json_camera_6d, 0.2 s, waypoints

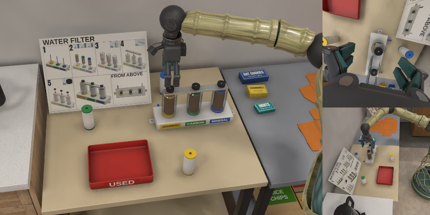R 33 -116 1403, -2 72 69, -6 -69 72, 107. Camera 1132, 2 -72 -70
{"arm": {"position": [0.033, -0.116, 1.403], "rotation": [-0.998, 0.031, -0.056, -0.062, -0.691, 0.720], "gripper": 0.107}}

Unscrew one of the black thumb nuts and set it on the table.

{"arm": {"position": [0.033, -0.108, 1.415], "rotation": [-0.971, -0.175, 0.161, 0.237, -0.673, 0.701], "gripper": 0.074}}
